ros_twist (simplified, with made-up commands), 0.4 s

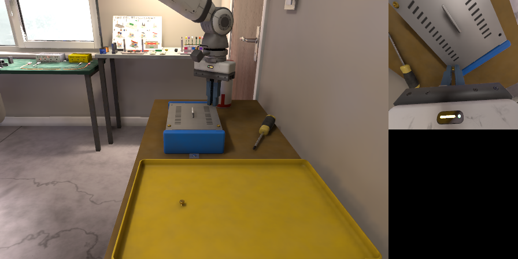R 558 539 71, 0 -1 -100, -97 22 0, 7. Camera 754 -218 332, -29 86 -41, 95 32 2

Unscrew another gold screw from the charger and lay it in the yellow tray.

twist: {linear: {x: 0.000, y: 0.000, z: 0.000}, angular: {x: 0.00, y: 0.03, z: 2.07}}
gripper: {position: 0.000}
